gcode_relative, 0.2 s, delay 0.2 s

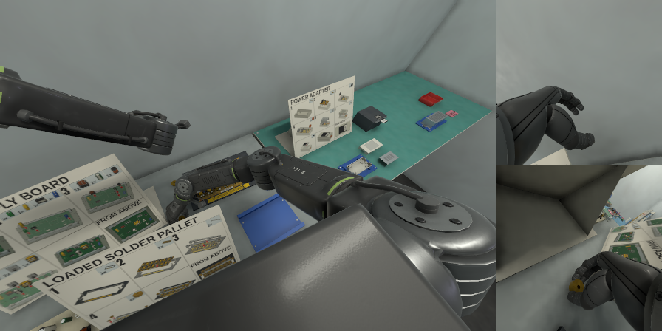R 413 138 815, 0 0 -100, -30 95 0, 18, tips 13 25 104, 20 53 105, 5 56 105, -8 33 50, -18 33 45. L 585 110 1141, 45 22 -87, -78 -37 -50, 42, tips 12 -12 105, 20 -67 105, 5 -67 106, -8 -34 55, -18 -33 50. Base. Camera 120 -28 1499, 52 -23 -83, -40 -92 0

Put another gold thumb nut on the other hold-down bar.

T1 G91 G1 X5.6 Y-12.6 Z26.4 A5.2 B1.6 C-2.8 S2.9
T1 M100 (ring) 0.1 0.8 -1.6
T1 M100 (little) -0.4 1.1 -1.1
T2 G91 G1 X0.0 Y0.3 Z0.0 A0.0 B0.0 C0.0 S41.9
